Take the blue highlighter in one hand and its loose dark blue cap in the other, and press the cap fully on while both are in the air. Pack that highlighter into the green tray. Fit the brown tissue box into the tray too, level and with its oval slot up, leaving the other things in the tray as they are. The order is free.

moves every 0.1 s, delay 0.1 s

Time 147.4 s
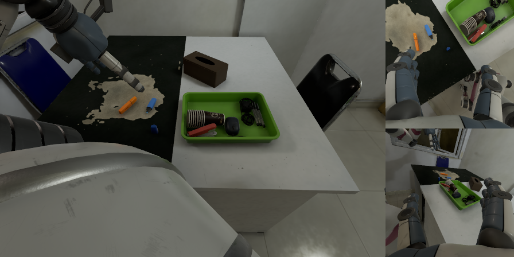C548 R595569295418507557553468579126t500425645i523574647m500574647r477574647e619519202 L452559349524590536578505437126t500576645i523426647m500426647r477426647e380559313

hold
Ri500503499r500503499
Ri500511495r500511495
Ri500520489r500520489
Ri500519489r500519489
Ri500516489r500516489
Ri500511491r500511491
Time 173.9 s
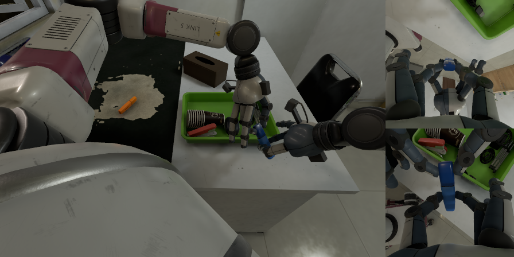C548 R551601327462579547578501562019t500479644i523581644m500515645r477581644e598510239 L544593336532588464581495559018t500518644i523419644m500482645r477418644e447530358

L498499501
L498499502
L499500501
hold
hold
Rt500514495m500480491 L500500500
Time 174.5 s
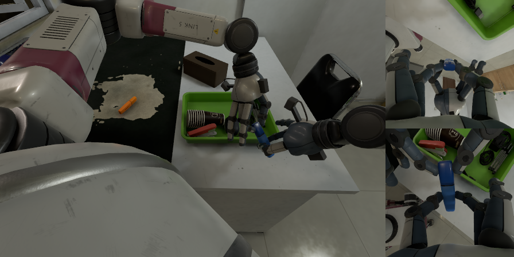C548 R551601327461579548578501562019t500479644i523581644m500515645r477581644e597510239 L543592337532588464581495559018t500518644i523419644m500482646r477418644e446530358

Rt500501500m500499500
Rt500498500m500501500
Rt500497500m500502500
Rt500496500m500502500
Rt500492500i500506497m500509500r500506497
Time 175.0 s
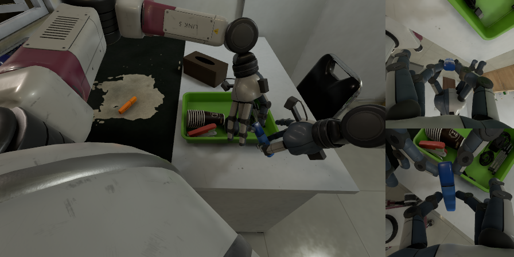C548 R551600328461579548578501562025t500476644i523581644m500519646r477581644e597509239 L543592337532587464581495559018t500518644i523419644m500482646r477418644e446530358

Ri500512493m500511500r500512493
Rt500496500i500511493m500508500r500511493
Ri500513490r500513490
hold
R501498498i500508493r500508493
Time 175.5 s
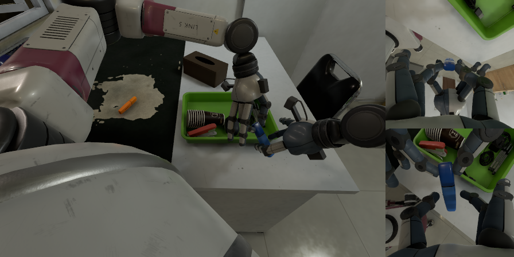C548 R550600328461579548578501562041t500470644i523594636m500529646r477594636e597509239 L543592337532587464581495559018t500518644i523419644m500482646r477418644e446530358

R503494496i500507494r500507494
R507488492500501500500
R512481488
R519480483500503500500 L501501502499499501500i500501500m500539476r500501500
R528484480501506500500i500503497r500503497e513487471 L502503507498498501500
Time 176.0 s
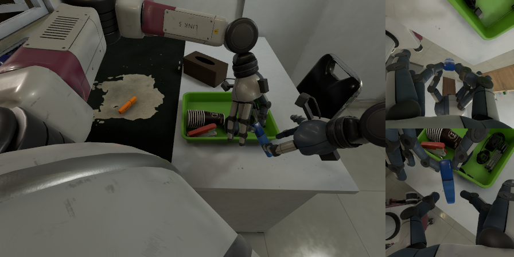C548 R554594323462579548579501561041t500470644i523600632m500529646r477600632e599506234 L543592337532587464580495559018t500518644i523419644m500482646r477418644e446530358

R535490478501508500500i500503497r500503497 L505506515496495502500i500502500r500501500
R539494477501510500500 L508508525493491503500i500502501r500502501
R542496476501512500500i500504497r500504497 L510510532492488503500
R542497476501512501500 L510512535491487503500
R541497477501512501500i500502498r500502498 L510512536491486503500
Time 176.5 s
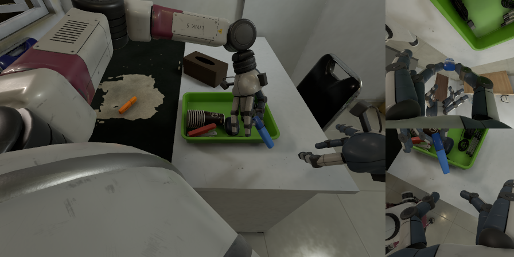C548 R574590311471577556589500546041t500470644i523602630m500529646r477602630e605498218 L547596348534585459571506570018t500518644i523422645m500482646r477421645e449532359

R541497478501511500500 L511512536491486504500
R534497482501510500500 L510512535492487504500
R523498487500507500500 L510513533492487503500
R513499493500504500500 L508517528493489502500
L505521519496493502500
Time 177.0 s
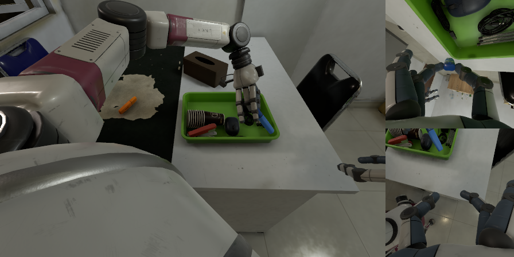C548 R591589302481576562595500530041t500470644i523603629m500529646r477603629e608496204 L552603366539580453552523582018t500518644i523422645m500482646r477421645e459538359

L502520509498496501500
L501516503
L500510501
hold
R500500499
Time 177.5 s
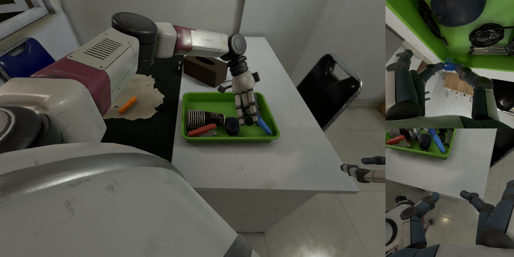C548 R592588302481576562596500529041t500470644i523603629m500529646r477603629e608495203 L553611370540579453547526584018t500518644i523422645m500482646r477421645e464544358

hold
R500500500
L500501500t500477490m500537479r500501500
L500504500t500482493i500501500m500530485
L500508500t500486495m500525489r500501500
L500514501499500500500t500488496m500521491
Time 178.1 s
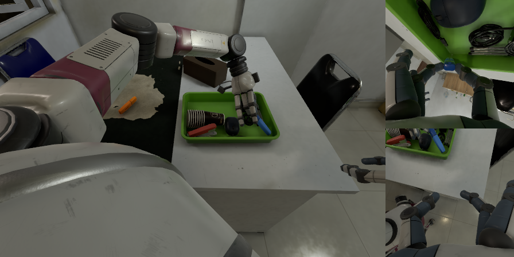C548 R592588302481576562596500530041t500470644i523603629m500529646r477603629e608495203 L553611370540579453547526584019t500518644i523422645m500482646r477422645e464544358

L500518501t500490497m500519493
L499517500t500491497m500517494
L498513500t500491497m500515494
L496511500i500499500m500514495
L495510500t500492497
